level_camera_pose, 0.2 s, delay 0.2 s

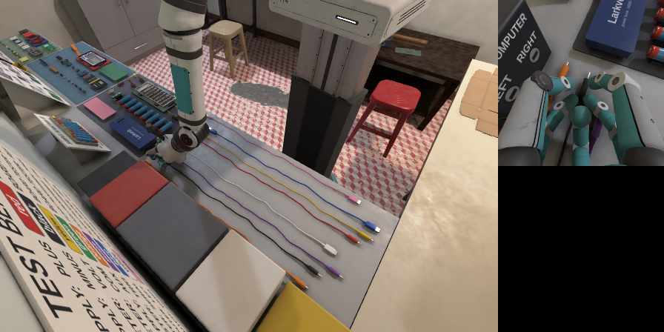R -337 653 531, -66 72 22, 74 56 38, 24, tips 0 -28 147, 28 -9 147, 7 10 147, 12 -17 93, -11 -4 147. Base. Camera 669, -2 80 60, 100 3 0
R416663383434572522574556538024t500500500i500500500m500500500r500500500l500500500 B500500500

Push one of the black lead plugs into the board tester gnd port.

R416664383434572522574556538025t500499500m499502500r500500501l498502500
